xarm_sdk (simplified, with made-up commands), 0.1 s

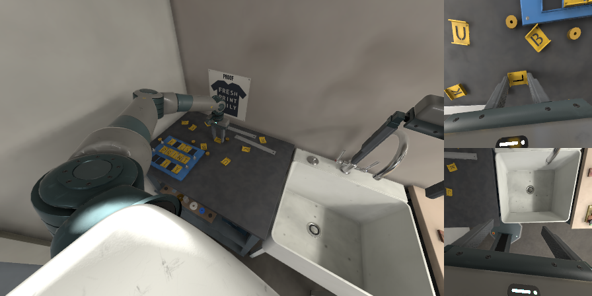R 505 -138 416, 0 0 -100, 0 -100 0, 128. L 638 502 25, 0 0 -100, -19 98 0, 48. Base. Head 39 48. Camera 118 51 709, 52 42 -75, 63 -78 0
right.set_servo_cartesian([504.6, -137.9, 415.6, 180.0, 0.1, 0.0])
right.set_gripper_position(850)
left.set_servo_cartesian([638.1, 502.4, 24.6, -179.7, 0.2, -168.8])
left.set_gripper_position(318)
base.move(0.0, 0.0, 0.0)
head.move(39.0, 48.1)

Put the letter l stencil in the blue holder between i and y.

right.set_servo_cartesian([504.3, -138.0, 415.8, 180.0, 0.1, 0.0])
left.set_servo_cartesian([627.5, 505.0, 60.8, -179.7, 0.1, -165.0])
left.set_gripper_position(292)
